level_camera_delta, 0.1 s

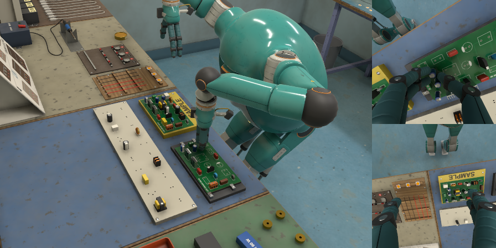R -26 627 1268, 0 100 0, 37 0 -93, 126, tips 0 -75 146, 12 74 147, -12 74 147. L 92 790 925, 1 100 4, -6 4 -100, 12, tips 0 15 146, 12 -14 147, -12 -14 147. Base. Camera 834, 3 61 79, 100 -5 0

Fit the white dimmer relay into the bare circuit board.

R500500500 L488483503500505500514t500507500i500493500m500493500
